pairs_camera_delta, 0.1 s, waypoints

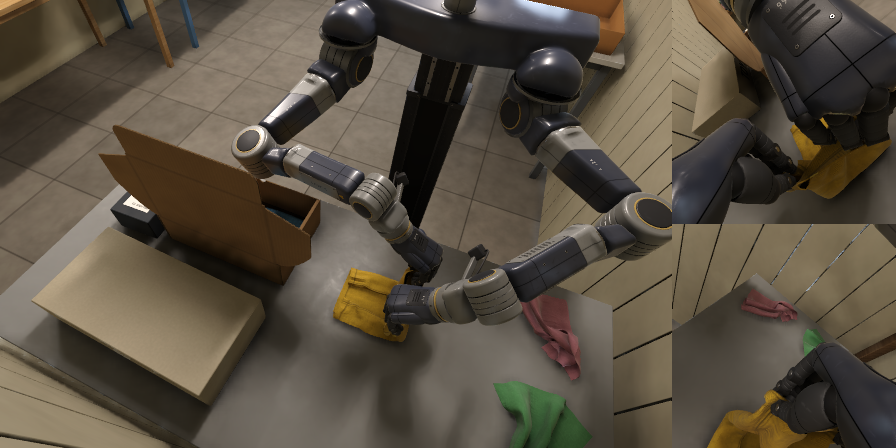R 182 100 823, 2 61 79, 92 31 -26, 0, tips 15 38 124, 22 52 126, 3 48 125, -13 47 122, -27 49 109. L 140 189 761, 2 60 80, 92 31 -25, 0, tips 14 -41 125, 22 -50 126, 5 -52 125, -12 -47 122, -27 -49 109. Base. Camera 1642, 4 -59 -81

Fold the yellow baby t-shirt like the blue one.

R: position x=-25 y=-11 z=+6 rotation rx=-1.6 ry=+2.6 rz=-2.3 thumb thumb_x=+5 thumb_y=+35 thumb_z=-19 index index_x=-3 index_y=-24 index_z=-11 middle middle_x=+2 middle_y=-9 middle_z=-6 ring ring_x=+0 ring_y=+1 ring_z=+0 little little_x=-1 little_y=+1 little_z=+0 | L: position x=-27 y=-12 z=+7 rotation rx=-2.0 ry=+3.1 rz=-2.3 thumb thumb_x=+6 thumb_y=-38 thumb_z=-21 index index_x=-4 index_y=+21 index_z=-11 middle middle_x=+0 middle_y=+12 middle_z=-6 ring ring_x=+0 ring_y=+0 ring_z=+0 little little_x=+0 little_y=+0 little_z=+0 | base forward=+0 left=+0 turn_left=+0.0
